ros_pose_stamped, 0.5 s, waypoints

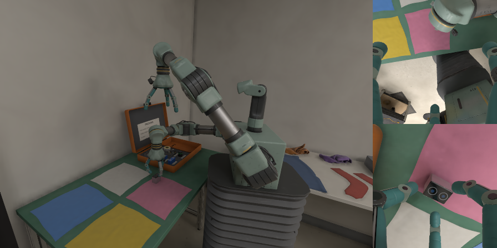R 512 -67 65, 0 1 -100, 34 94 0, 58, tips 0 -37 146, 32 18 146, -32 19 146. L 453 0 465, 0 0 -100, 0 -100 0, 142, tips 0 82 147, 71 -41 147, -71 -41 147. Base. Camera 224 779 622, 14 -95 -28, -99 -16 4
right_pose: {position: {x: 0.5121, y: -0.0672, z: 0.0650}, orientation: {x: -0.174, y: -0.985, z: -0.003, w: 0.003}}
right_gripper: {position: 0.0578}
right_thumb: {thumb_x: 0.0000, thumb_y: -0.0366, thumb_z: 0.1463}
right_index: {index_x: 0.0323, index_y: 0.0181, index_z: 0.1461}
right_middle: {middle_x: -0.0319, middle_y: 0.0188, middle_z: 0.1463}
left_pose: {position: {x: 0.4532, y: 0.0002, z: 0.4653}, orientation: {x: -1.000, y: 0.000, z: 0.001, w: 0.001}}
left_gripper: {position: 0.1421}
left_thumb: {thumb_x: 0.0000, thumb_y: 0.0820, thumb_z: 0.1466}
left_index: {index_x: 0.0711, index_y: -0.0410, index_z: 0.1465}
left_middle: {middle_x: -0.0711, middle_y: -0.0410, middle_z: 0.1465}
base: {forward: 0.0000, left: 0.0000, turn_left: 0.000}

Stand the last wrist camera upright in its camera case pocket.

right_pose: {position: {x: 0.5126, y: -0.0658, z: 0.0430}, orientation: {x: -0.174, y: -0.985, z: -0.003, w: 0.002}}
right_thumb: {thumb_x: 0.0000, thumb_y: -0.0367, thumb_z: 0.1462}
right_index: {index_x: 0.0324, index_y: 0.0181, index_z: 0.1461}
right_middle: {middle_x: -0.0320, middle_y: 0.0190, middle_z: 0.1462}
left_pose: {position: {x: 0.4532, y: 0.0000, z: 0.4653}, orientation: {x: -1.000, y: 0.000, z: 0.000, w: 0.001}}
